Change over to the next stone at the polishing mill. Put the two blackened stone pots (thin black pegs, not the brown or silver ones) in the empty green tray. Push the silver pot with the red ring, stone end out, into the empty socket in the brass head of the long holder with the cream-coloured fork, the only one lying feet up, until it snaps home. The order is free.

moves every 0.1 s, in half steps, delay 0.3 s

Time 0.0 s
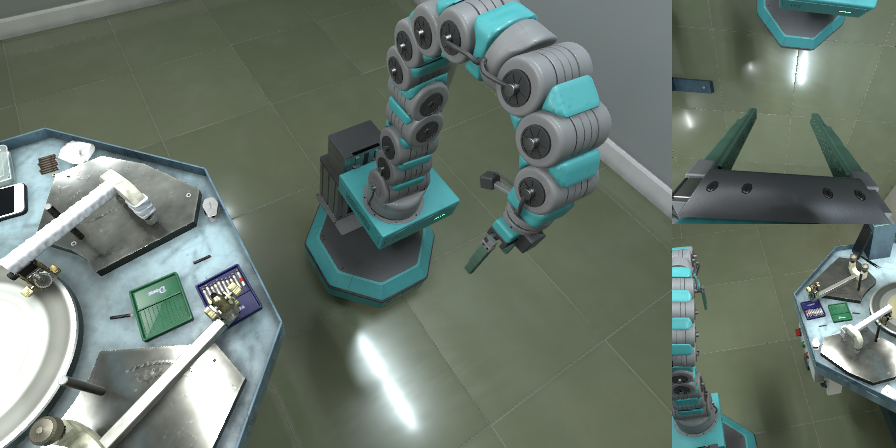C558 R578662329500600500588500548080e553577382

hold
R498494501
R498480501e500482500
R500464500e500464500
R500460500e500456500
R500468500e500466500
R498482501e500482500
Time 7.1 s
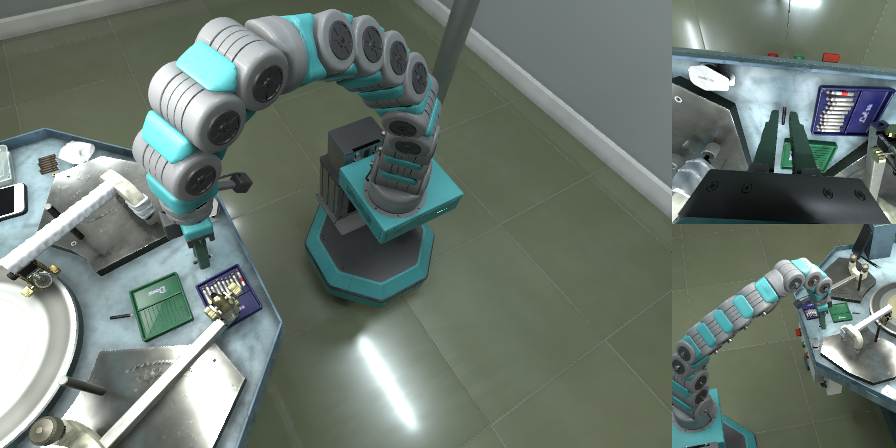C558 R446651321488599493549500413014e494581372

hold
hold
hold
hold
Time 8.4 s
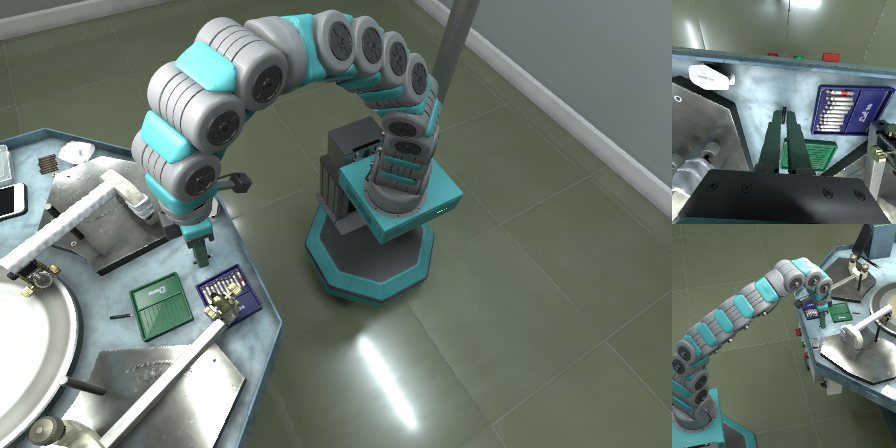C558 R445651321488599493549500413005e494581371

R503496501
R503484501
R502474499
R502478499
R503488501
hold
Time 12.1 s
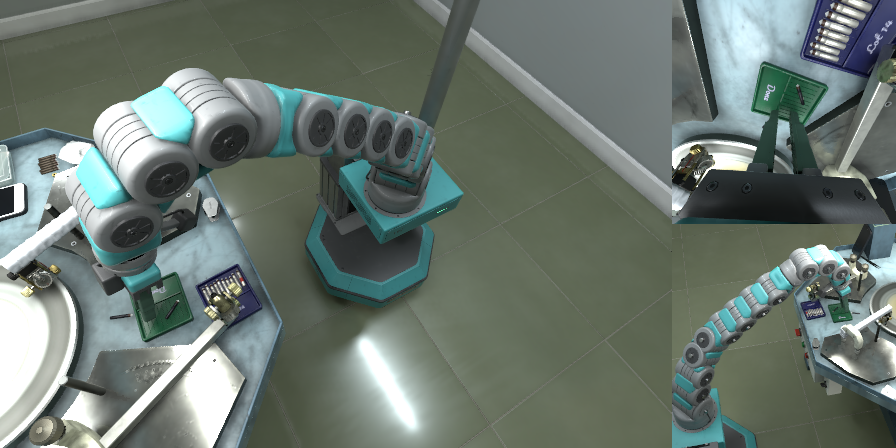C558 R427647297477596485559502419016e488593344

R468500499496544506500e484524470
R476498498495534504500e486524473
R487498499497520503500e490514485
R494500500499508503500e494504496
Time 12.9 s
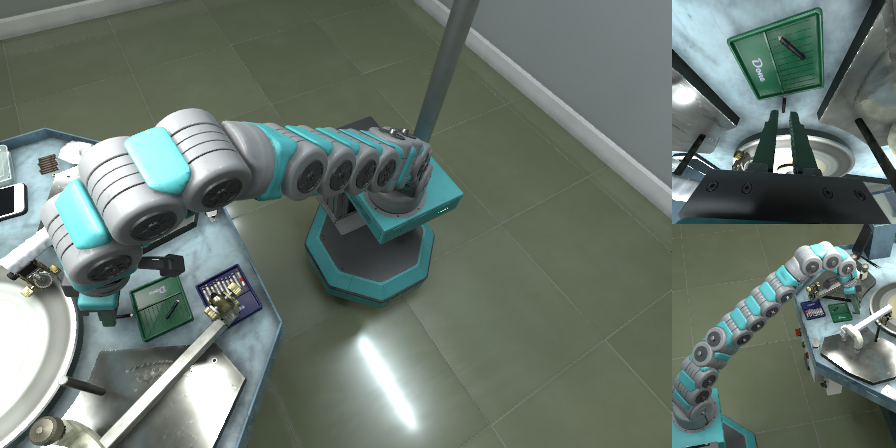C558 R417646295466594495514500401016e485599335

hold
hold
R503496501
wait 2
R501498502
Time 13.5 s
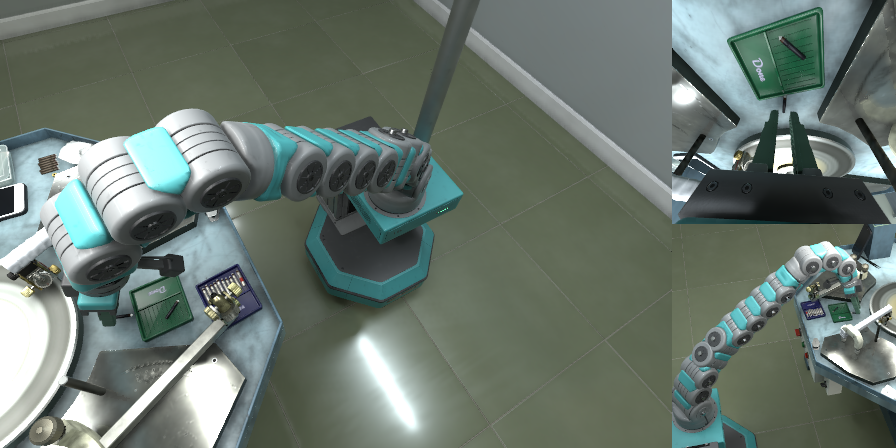C558 R416647296466594495514500401016e485599335

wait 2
R501506504500498500500
R503514503500496500500
R505518502
R505516502
R503508501
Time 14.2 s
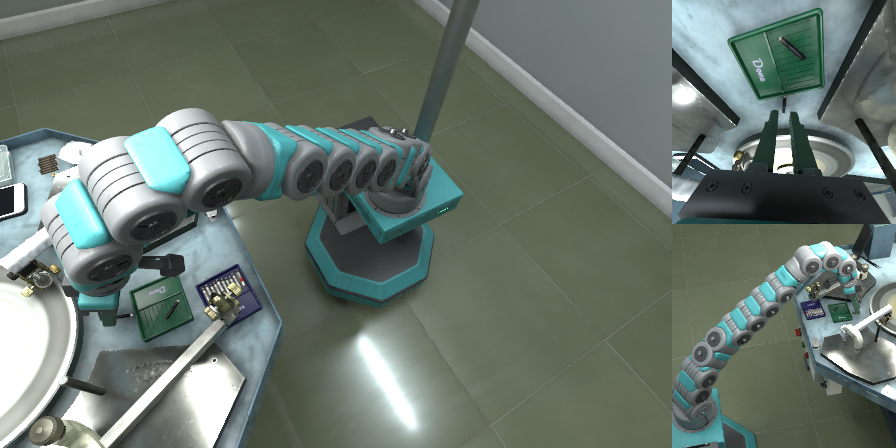C558 R416647296466594495515500401016e485598336

R501500502
hold
R501498502500500500484
hold
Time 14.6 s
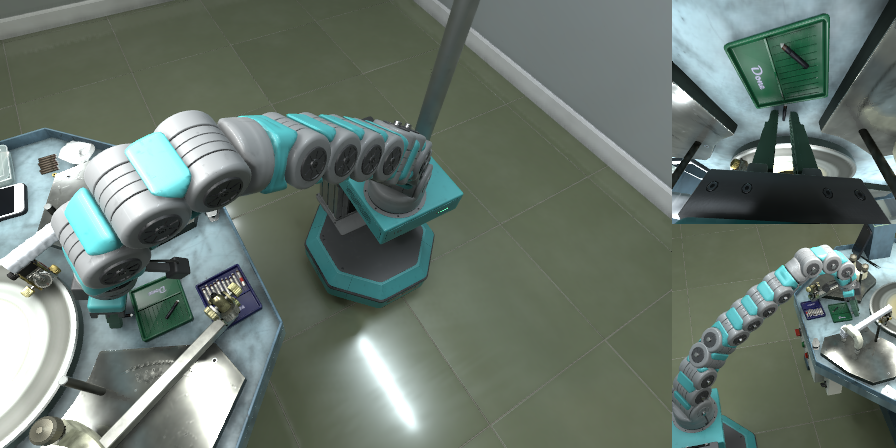C558 R417651296466594495516500401016e486597338

hold
hold
hold
hold
R501494502
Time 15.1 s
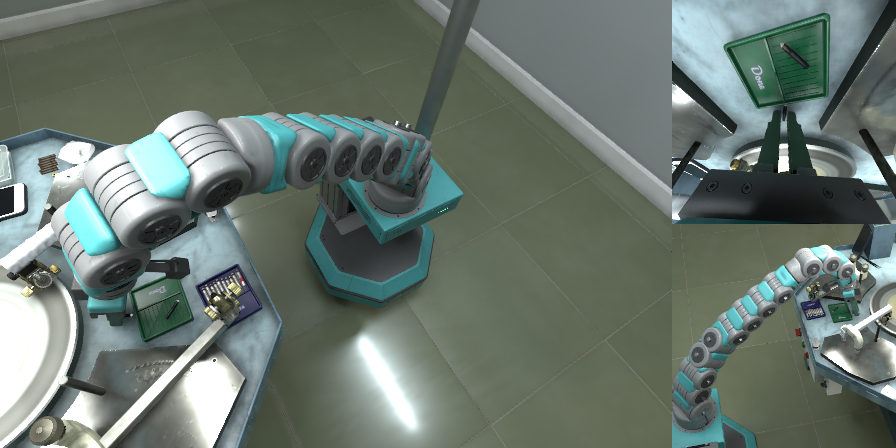C558 R417651296466594495516501401005e486597338

R501482502
R501474502
R502478499
R503488501
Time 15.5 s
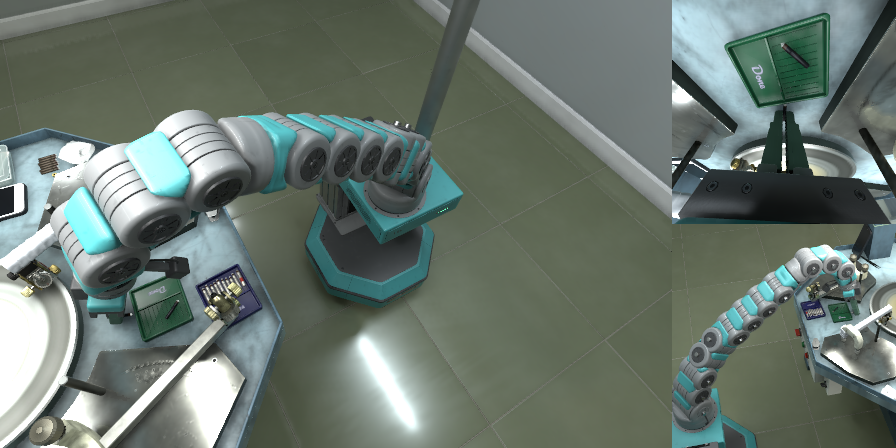C558 R417649296466594495516500401004e486597337

R501496502500500500500
hold
hold
hold
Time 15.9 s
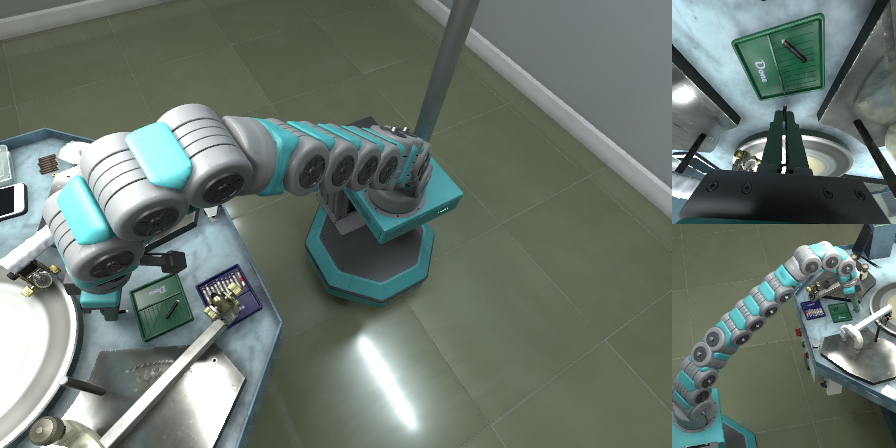C558 R417646296466594495516500401004e485598336

R508498499500490500500
R519498499500476500500
R532498499500462500500
R540494498498452501500
R544498497498446501500
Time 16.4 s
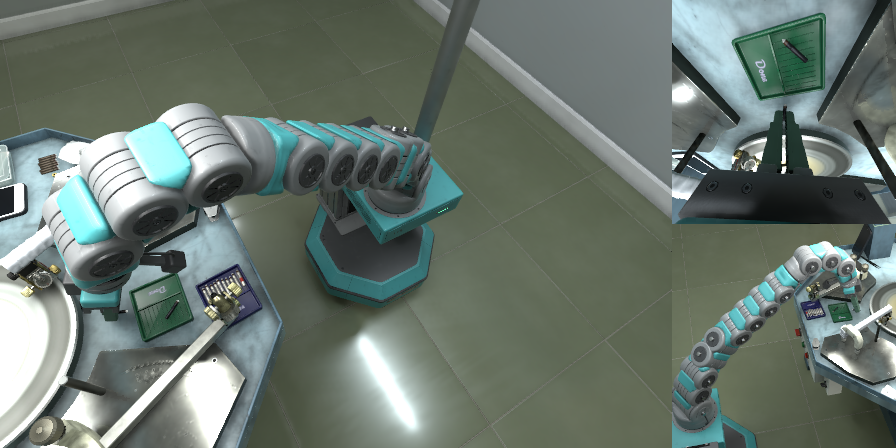C558 R418646296467594493522501402004e486595339

R544496497497446499500
R537498497499452498500
R529502498500462500500
R519510499500478500500
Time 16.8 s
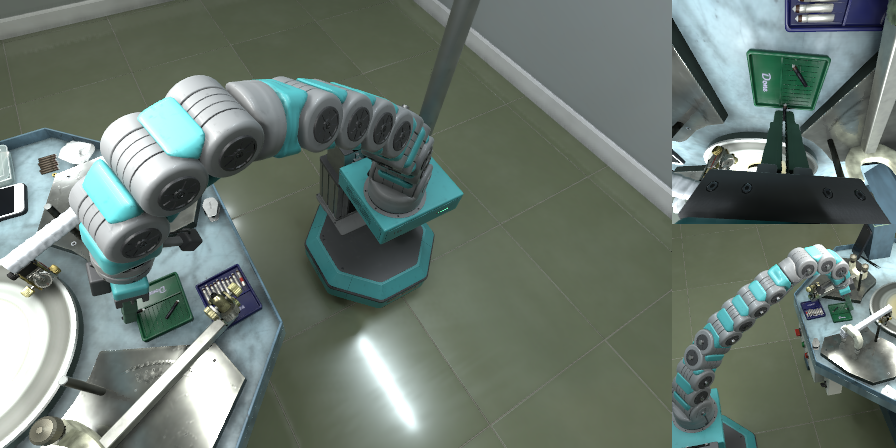C558 R426646295471594481555501416004e490587351

R510514503500492500510
R504510500500498500509
hold
hold
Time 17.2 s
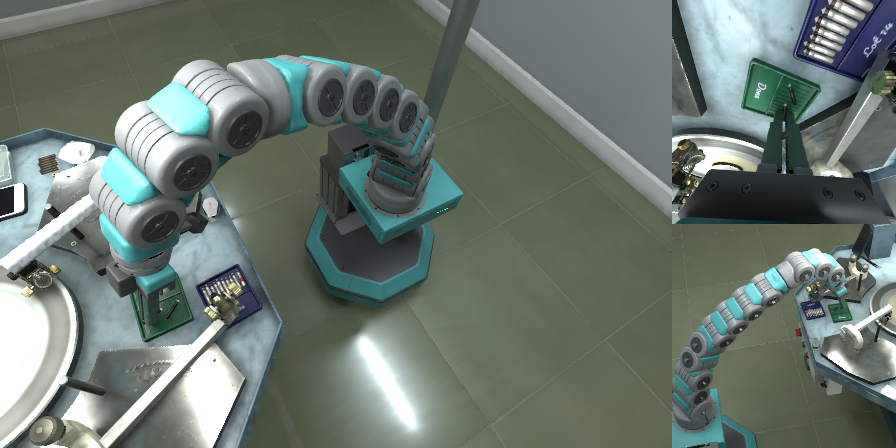C558 R432648294476594475573500432004e491586355

R501498502
hold
hold
hold
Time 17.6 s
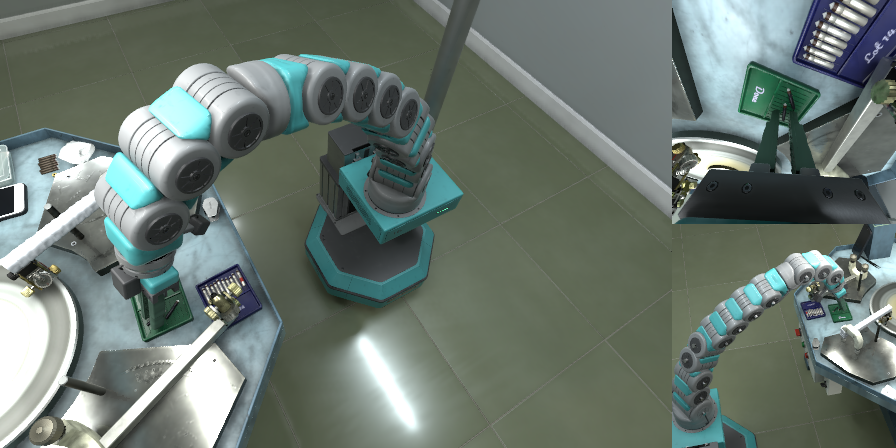C558 R432649294476594475573500432013e491586355

R504486505501496502497
R510474509505490507500
R523478517509476518500
R537490525514462527500
R547492534518452532500
R549490533520448535500
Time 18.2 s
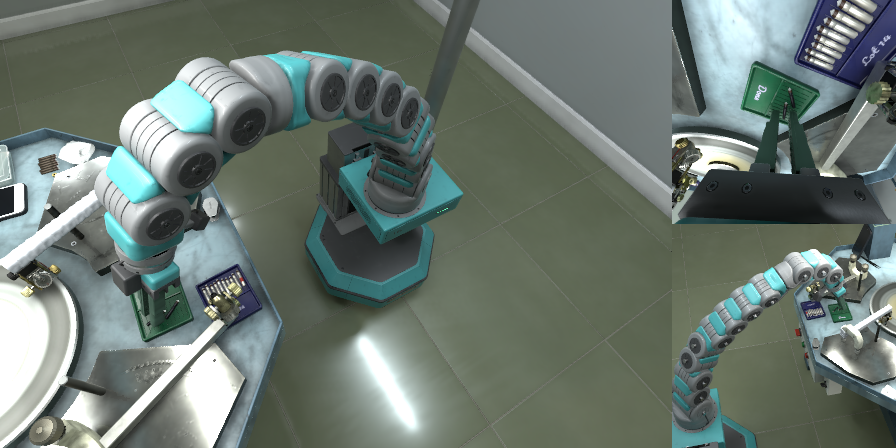C558 R433646295474593476577505436010e495583358

R546492532520448535500
R548494531520450535500
R549494529520450535500
R550494526520448535500
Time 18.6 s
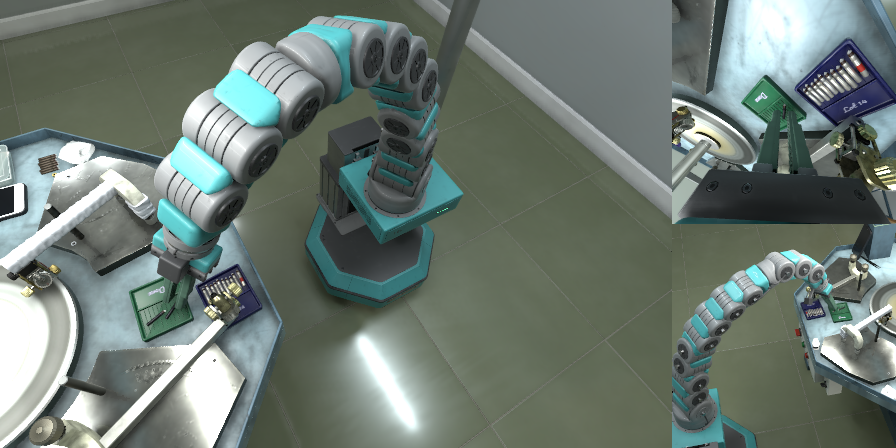C558 R443645302460588476589533470010e510576369

R551498522519448534500
R551500517518452532500
R545504511516460526500
R535502508512470521500
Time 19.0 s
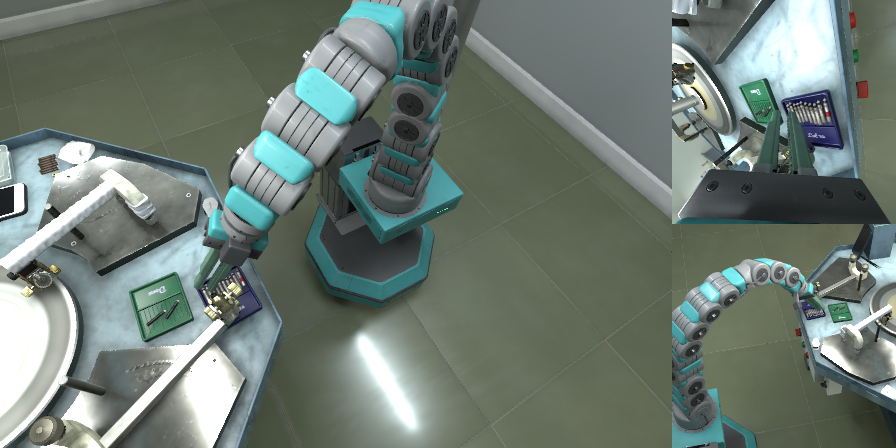C558 R453644308447579470581558510010e524574380

R520502501507482512500
R509500501503492503500
hold
hold
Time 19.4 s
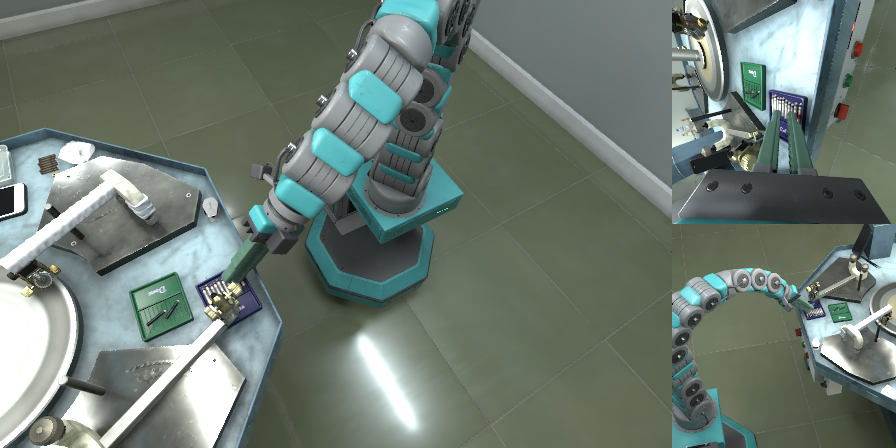C558 R462644310441572463562570537010e533574385

hold
hold
hold
hold
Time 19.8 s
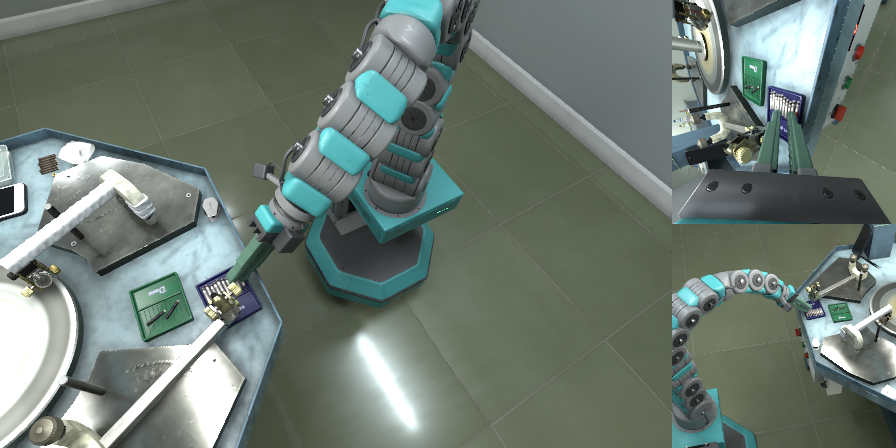C558 R463644310442572463561569538010e532574386

hold
R500502500
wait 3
R498500501501498502500
R497502503
R498504505500498500500
R497504503
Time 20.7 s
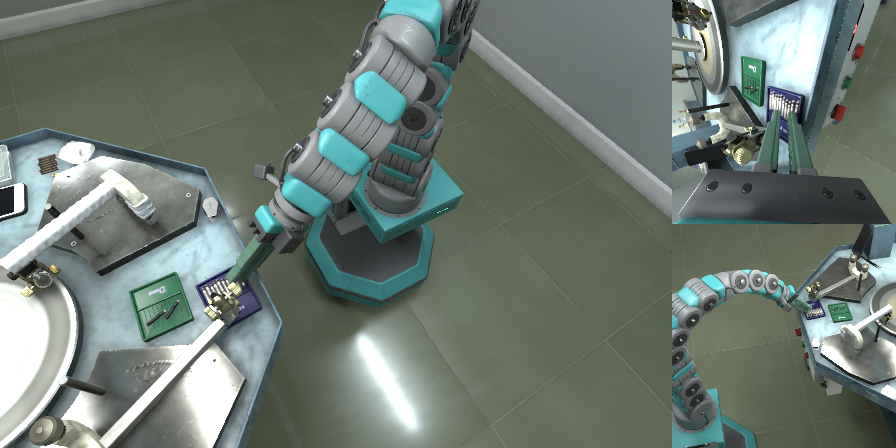C558 R463645310442572462561569539010e532574386

R498504501
R500506500
R502506499
R500500500
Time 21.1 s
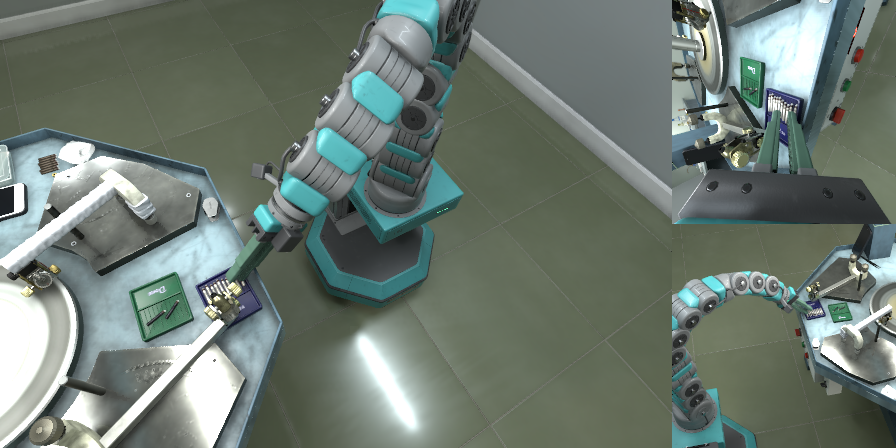C558 R462646311442572462560569540010e532574387

hold
hold
hold
hold
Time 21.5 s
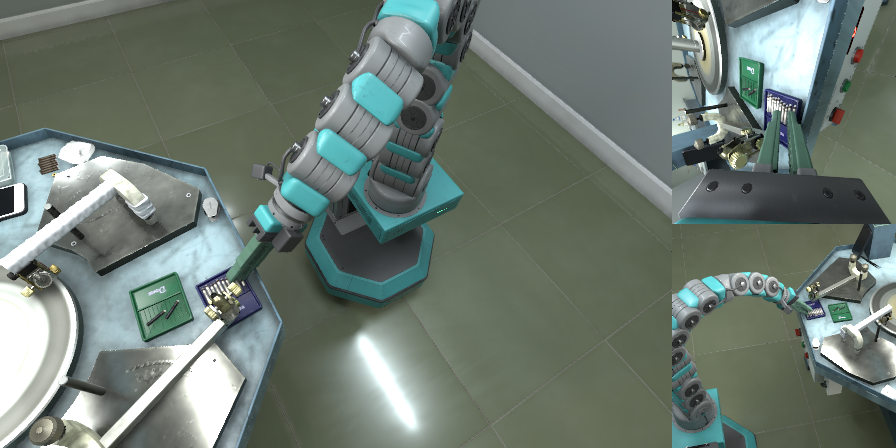C558 R462646311442572462560570539010e532574387

hold
R498500494
R493500492
R493500492
R493498492
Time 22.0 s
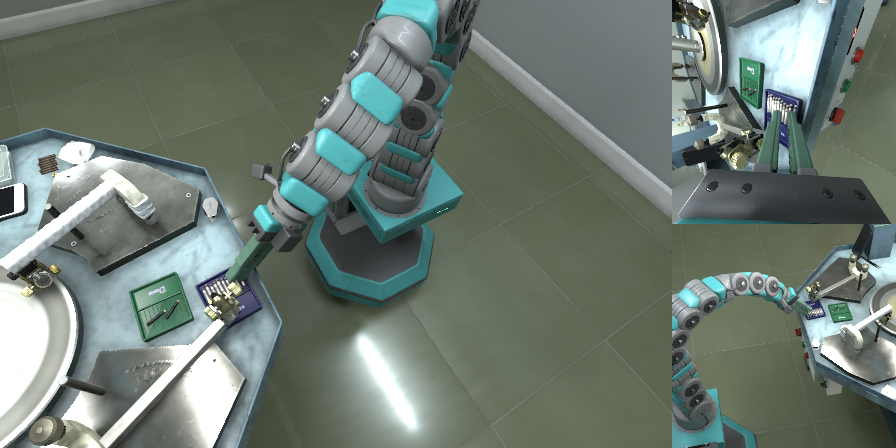C558 R462646311442572462560570539010e532575386

R493498492
R493500492501498497500
R500498494504498488500
R506494493507496474500
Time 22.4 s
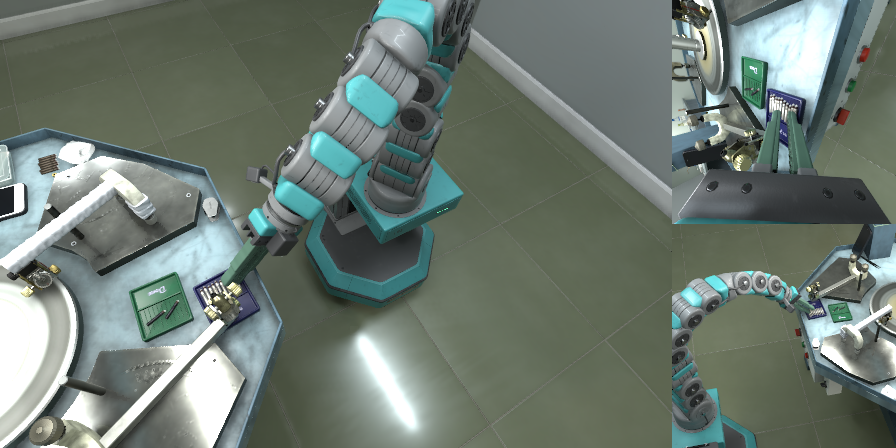C558 R460646309442572462560569539010e530575385

R510498492510494458500
R512510491514494446500e395512481
R515512490514494441500e411514456
R518510491515492443500e430516437
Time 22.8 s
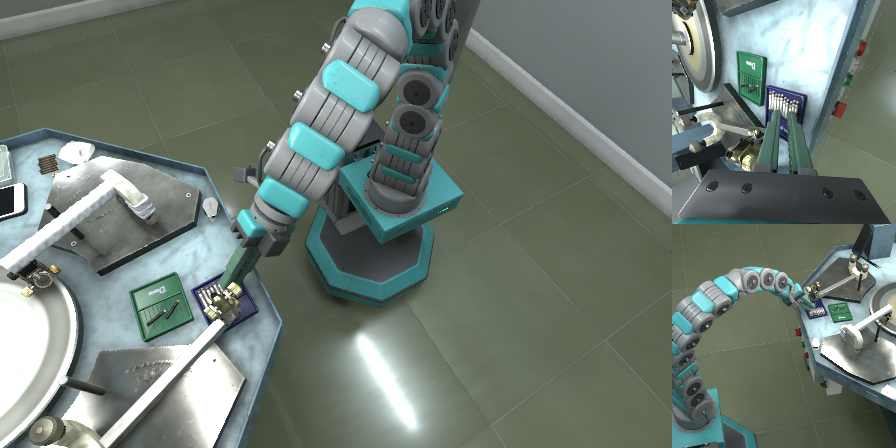C558 R461645307458583464571555545010e516575387

R517502489515492448500e437520429
R517500489512492451500e440526424
R512500491508494465500e457522441
R507500497505498483500e477514468
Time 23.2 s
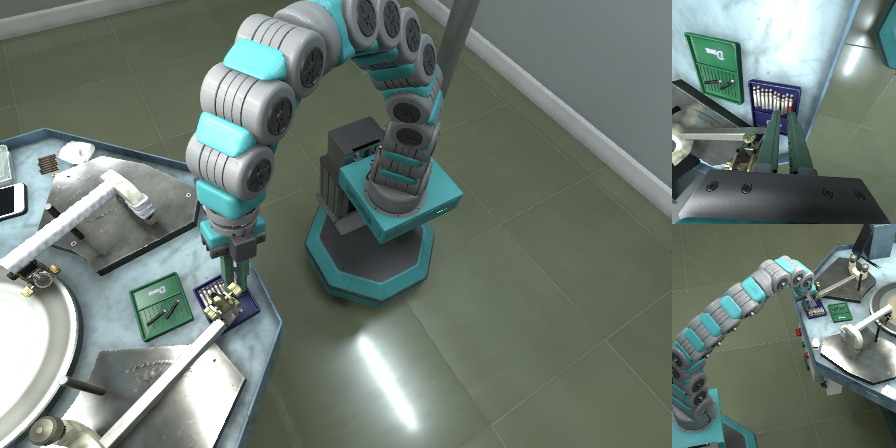C558 R464647305499596472584516553010e499578375

R506498500502500495500e491506488
R504504499501500497500e500502494
Re504500492
R499498503
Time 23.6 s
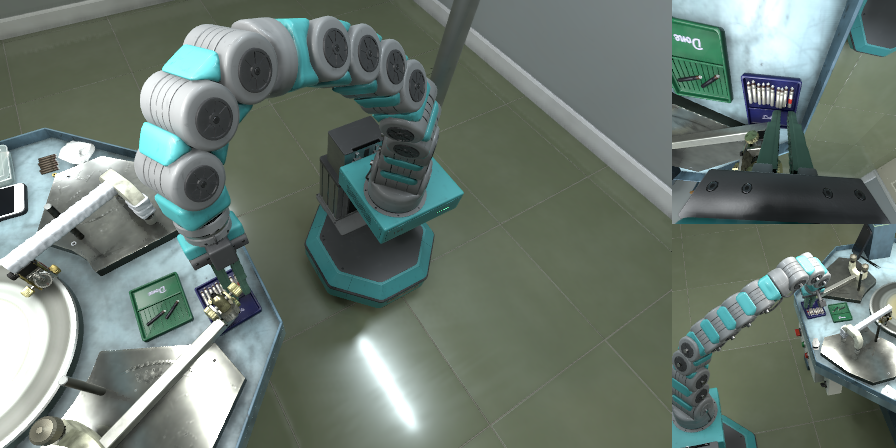C558 R466647304516596476583500555010e492582368

hold
hold
R502500499
hold
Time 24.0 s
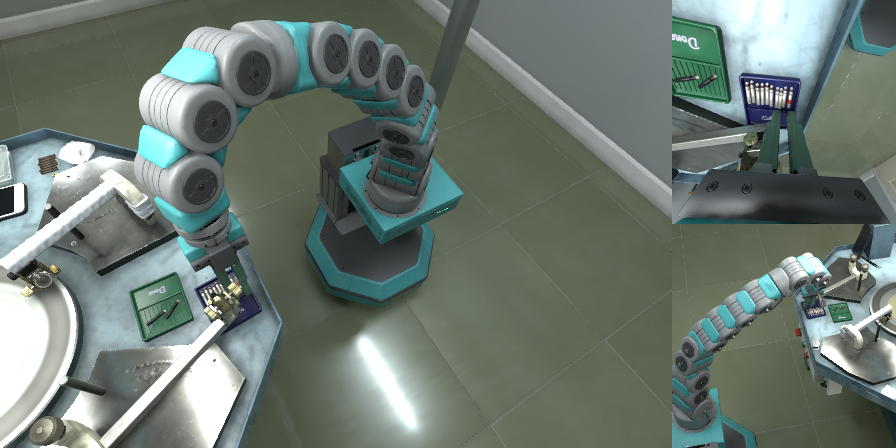C558 R465647304516596476583500555010e493581367

R501498502498500507500
R496496506495502521500
R495496508492506535500
R493492509487508545500e568470562
R491492510486508550500
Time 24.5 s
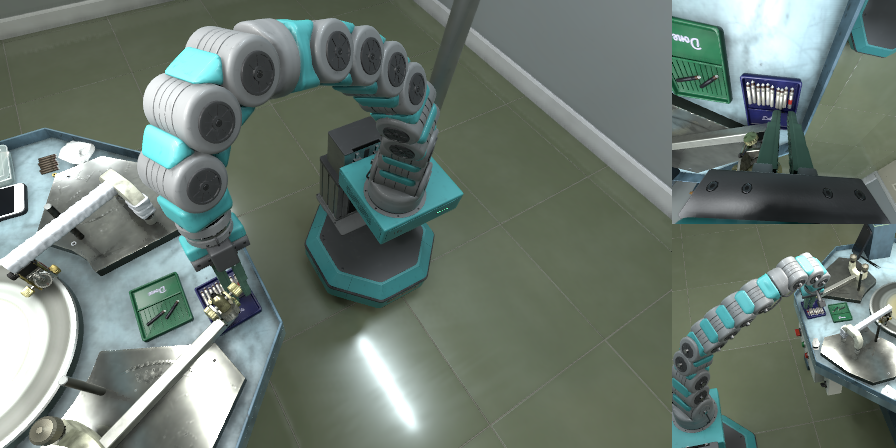C558 R465647304509596475583506555010e495579370

R493490511486508554500
R492490514487508556500
R495492517486508554500
R495496515488506547500
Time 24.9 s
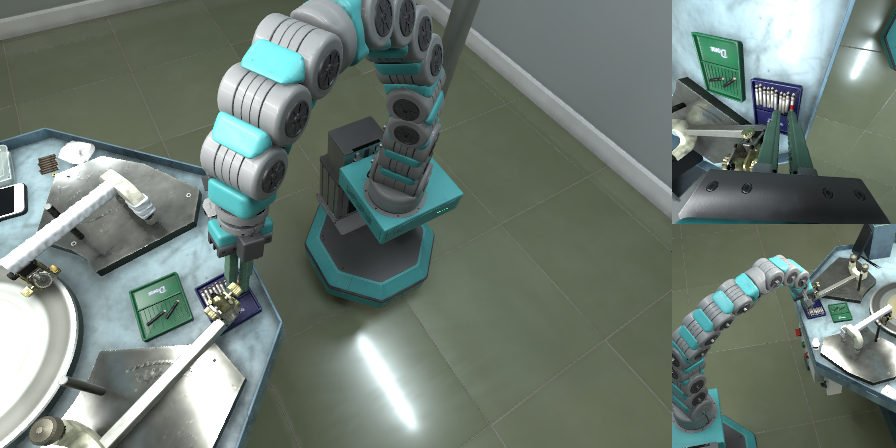C558 R463646306473590467578541548010e513574381

R495498510492504531500
R498504505495502515500
R498506501
R498508501
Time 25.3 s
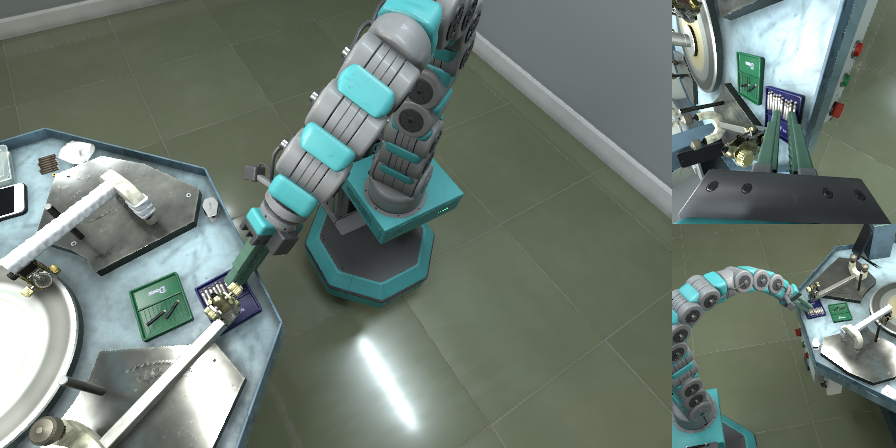C558 R462645309444574463562568540010e535574382

R494502496500500500500
R491500493
R489500493
R491498493501500497500
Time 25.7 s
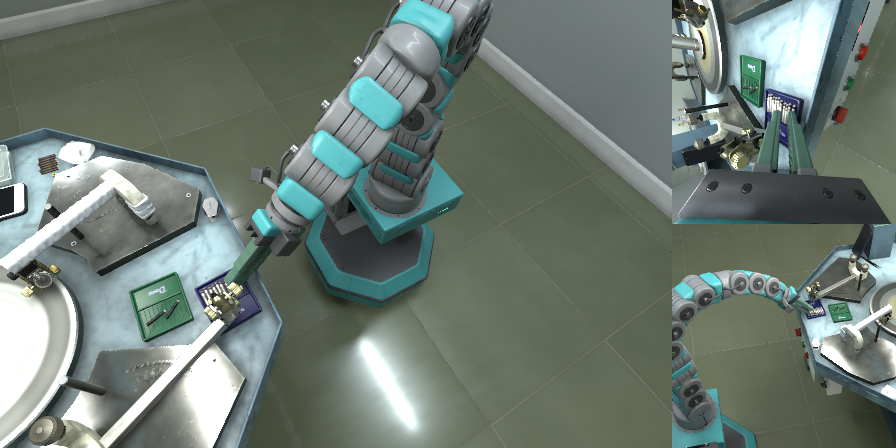C558 R461646309442572462560570539010e536575381

R499496492503498486500
R505494492506496470500
R510496488509492454500
R512504487511492445500
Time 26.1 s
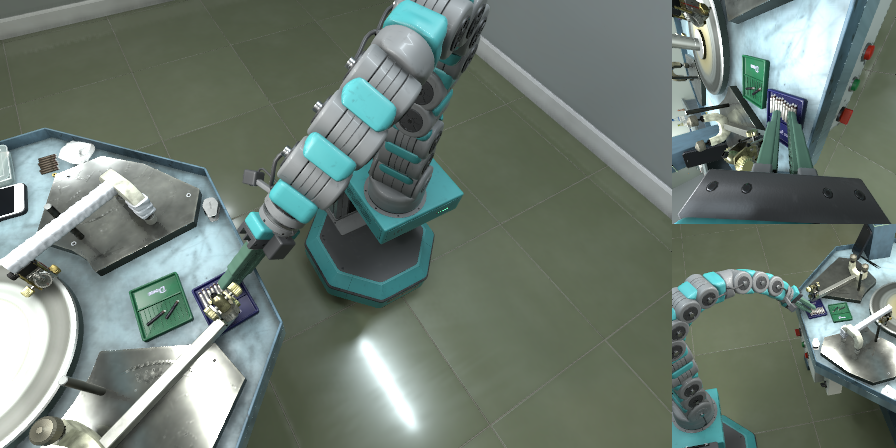C558 R460646308445575462563566540010e532574381

R513508489514492441500e391514464
R515508490514492441500e408520442
R517504489511490445500e415528438
R515502490510492452500e424534439
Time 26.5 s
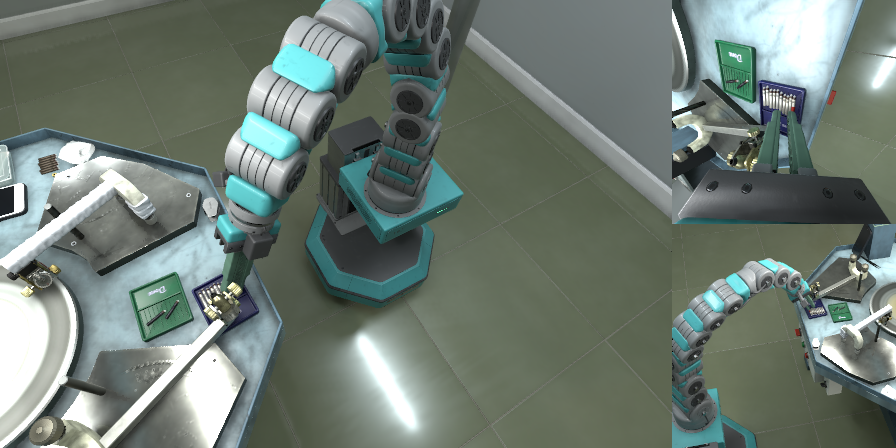C558 R462646305480592467580535548010e508575380

R510500492507494467500e450526452
R507500497505498485500
hold
hold
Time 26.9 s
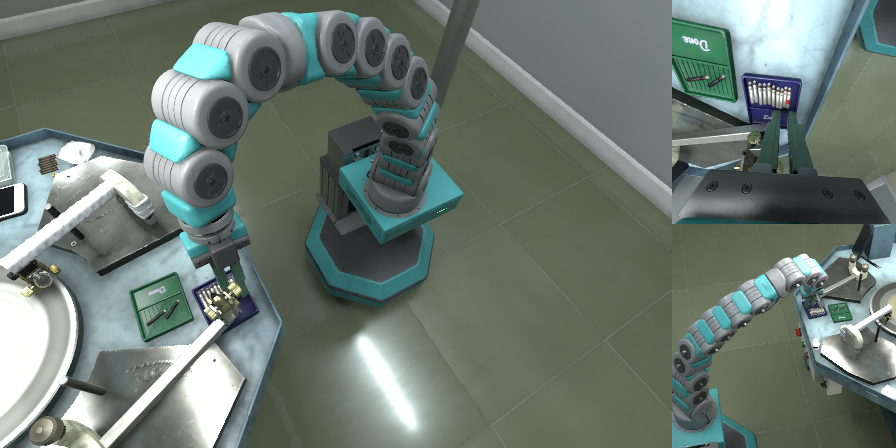C558 R464647303515595473584502554010e493581368

hold
hold
R502500499
hold
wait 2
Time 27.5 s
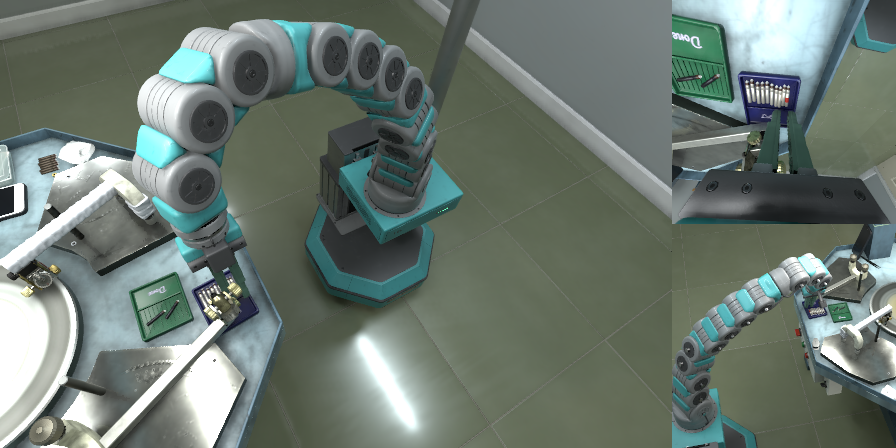C558 R465647303516595474584500554010e492581367

R498498505494502519500
R493496509489506540500
R492490512485508552500
R491490510484508555500
R489490510483508558500
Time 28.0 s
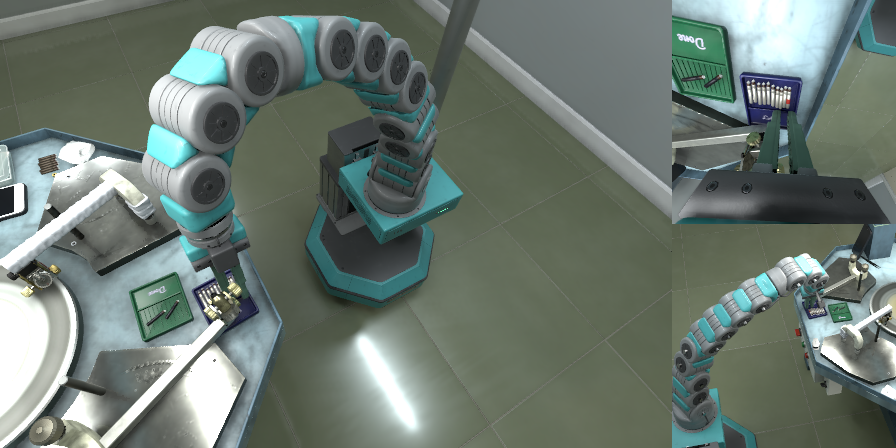C558 R464647304503596471584514553010e499577372

R490490514484508559500
R494490517484508559500
R493490515483508558500
R492494514487508545500
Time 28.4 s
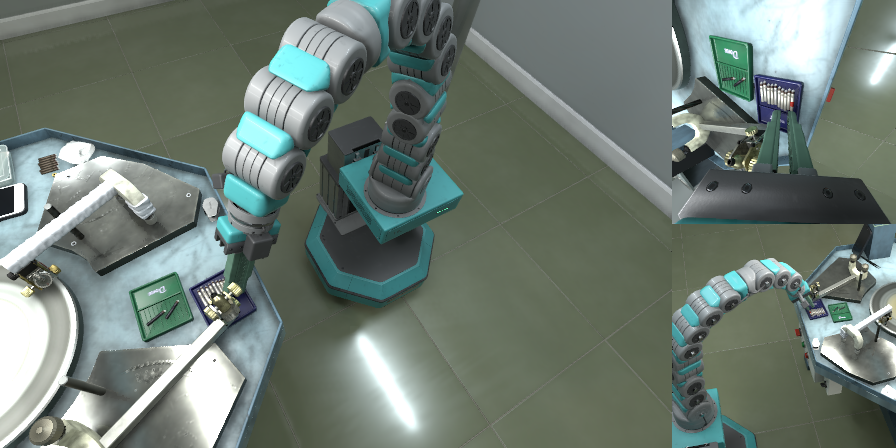C558 R462646306462584462573553544010e523573381

R495504508494504524500
R499506503
hold
R497502499
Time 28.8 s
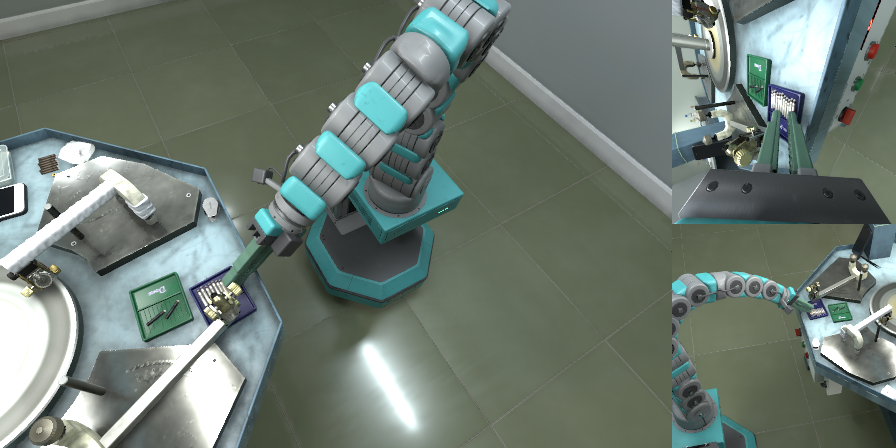C558 R461645308436564458554576536010e544577379

R495502498
R494502496
R496498495
R495498498
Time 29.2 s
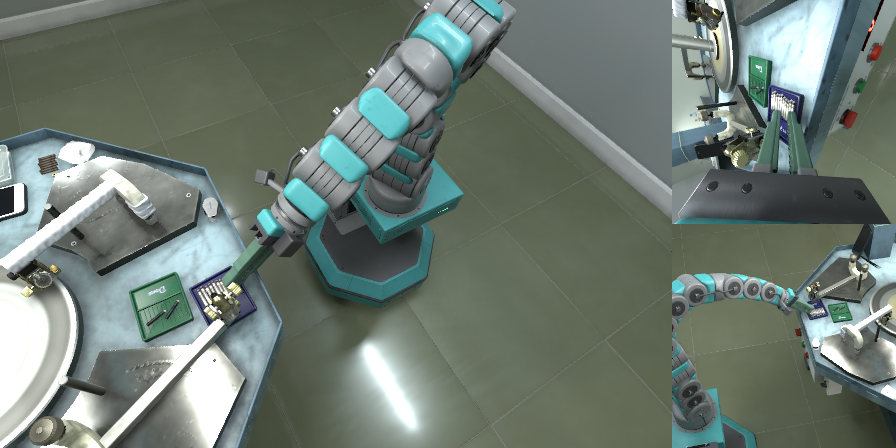C558 R460646309436564458554577536010e544578378

R495498498
hold
R499498498
hold
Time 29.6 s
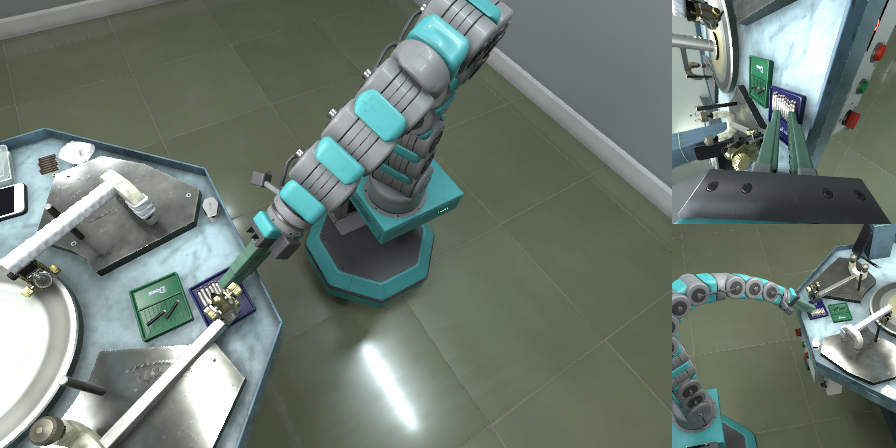C558 R459646308436565458554576536010e543578378

hold
R498500501500506500500
R498500501500514500500
R498500501500520500500
R498500501500522500500
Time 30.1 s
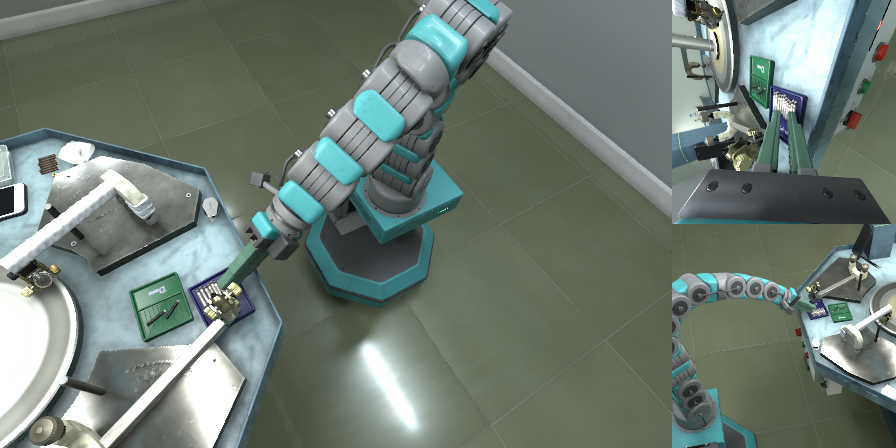C558 R459646308436564458554576535010e544578377

R498498501500524500500
R497498499500524500500
R496502501500520500500
R498502501500514500500
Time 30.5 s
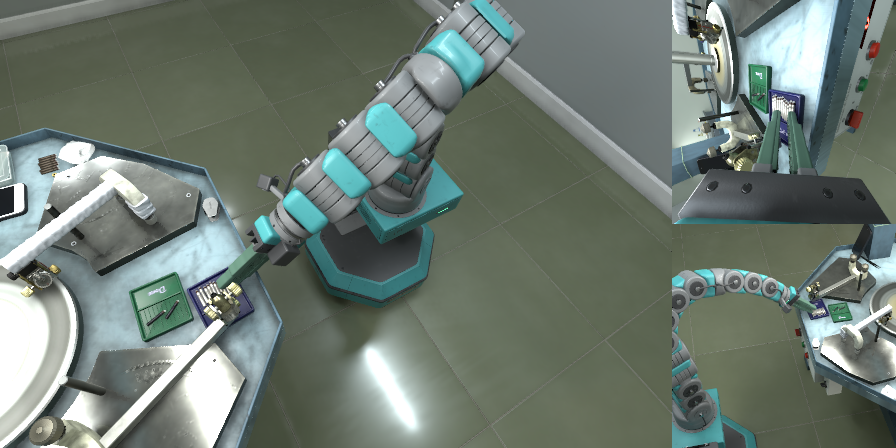C558 R458646308431564468559576527010e550581368

R500500500500508500500
hold
hold
hold
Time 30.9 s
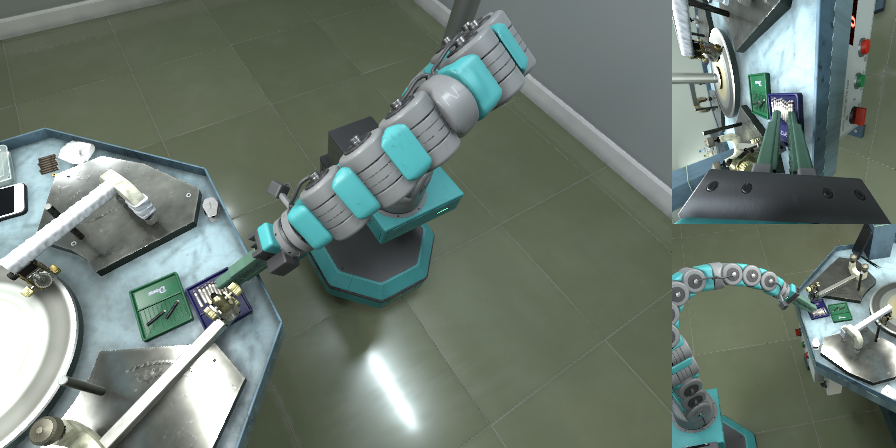C558 R458646308427564477562576519010e553584362

hold
R501500502500506500500
R501500504500512500500
R507500506500516500500
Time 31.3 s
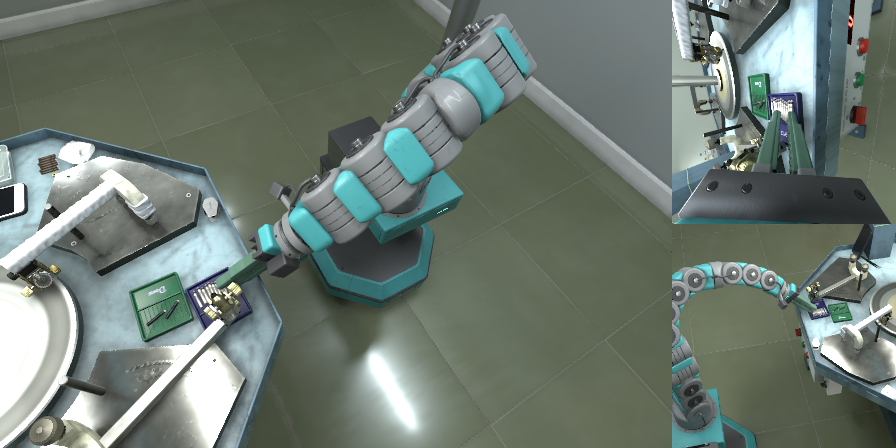C558 R458646308427564478562577518010e553584362

R510500511500518500500
R511500513500518500500
R508500510500518500500
R494498500500522500500
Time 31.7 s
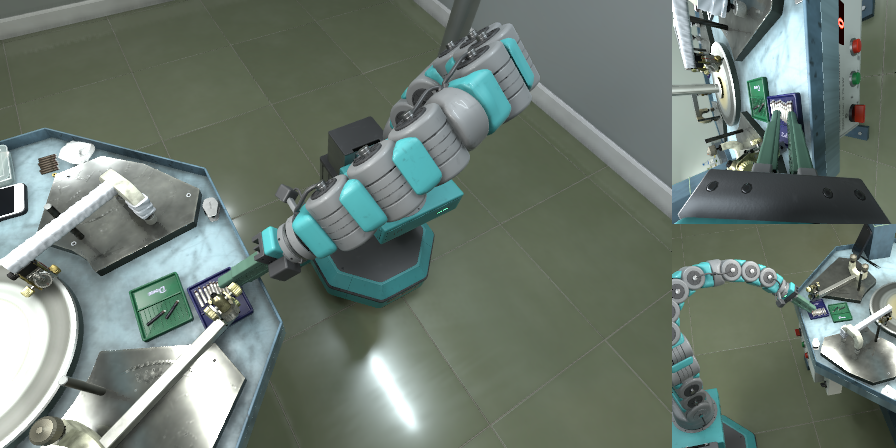C558 R459646309425564486563577512009e557586358

R485500493500526500500
R496502500500520500500
R512502510501506497500
R514498508502486493500
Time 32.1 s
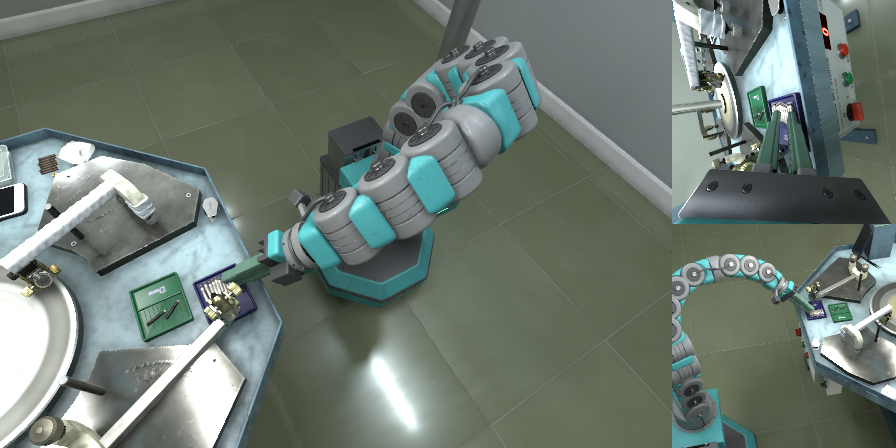C558 R459646309423564499564577501010e557590350

R502500499502470489500
R497500491505458483500
R497502491508452480500
R498500490505448479500
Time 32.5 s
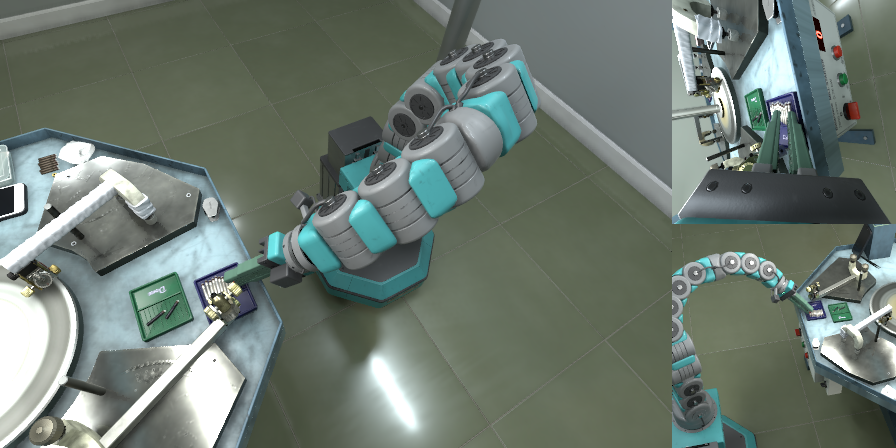C558 R460646310427568494567574507010e556586355

R499500492505450479500
R505502496511462472500
R511504502519476465500
R513506506521488464500
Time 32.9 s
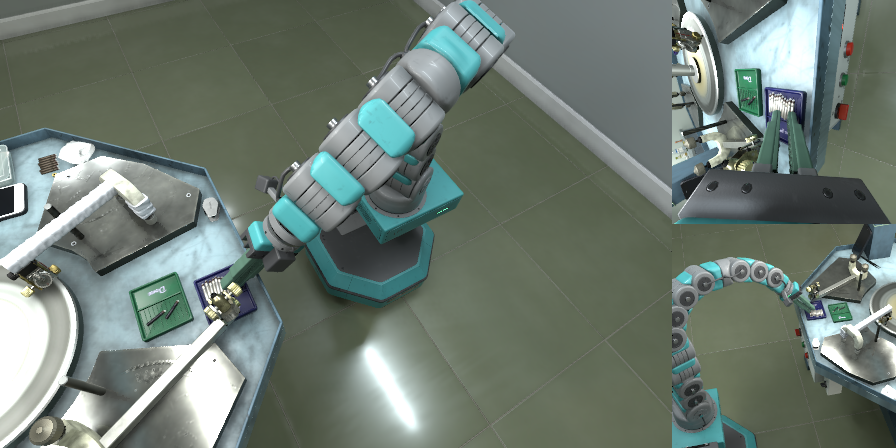C558 R460647308445579473570562536010e537575371

R511502507518496468500
R509496501511500472500
R506494493503498473500
R508492488496496465500
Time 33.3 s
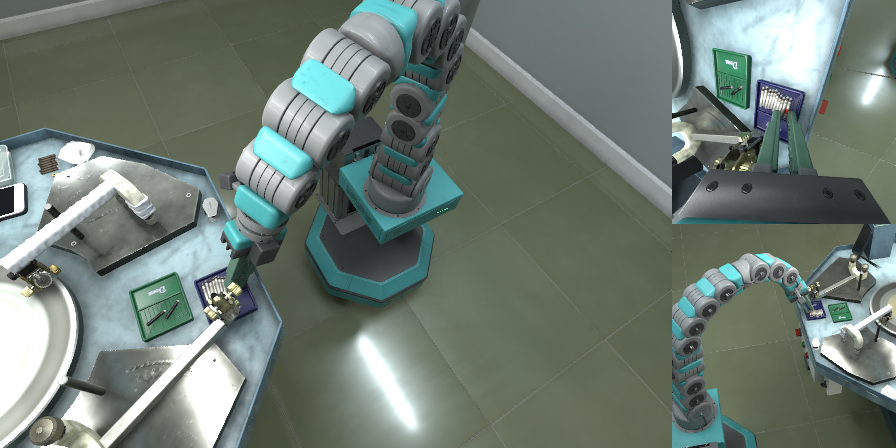C558 R462647309470593479577537551010e519573372

R510498486494496455500
R508504486493496453500
R507502489494496460500
R504500492497496474500
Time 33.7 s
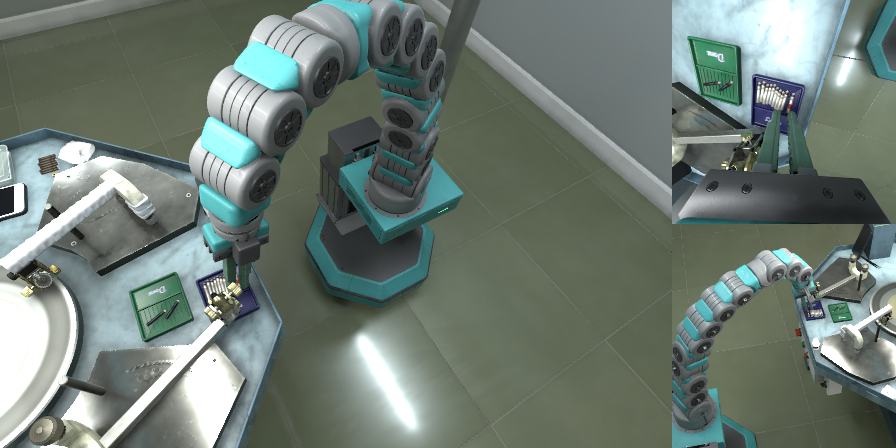C558 R464647306496597477583516553010e504575370

R504498494498498488500
hold
R504500500
hold
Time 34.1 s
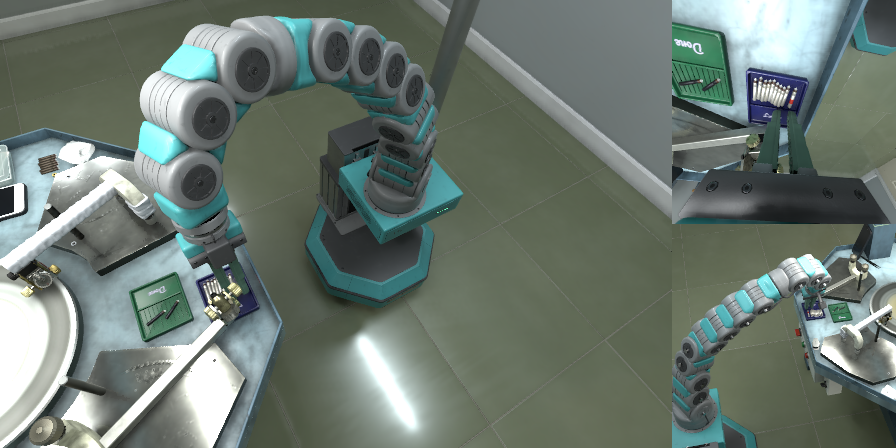C558 R464647305517595474584500555010e492581369

hold
hold
R501500502499506498500
R501502502499514498500
R501502502500512500500
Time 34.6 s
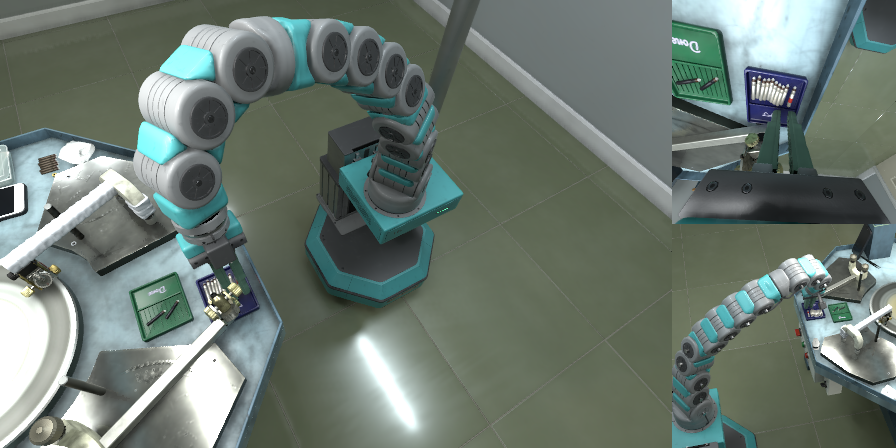C558 R465647305517595474584500555010e492581369

R501502502501506502500
R499502503
R499500503500502500500
R497498503
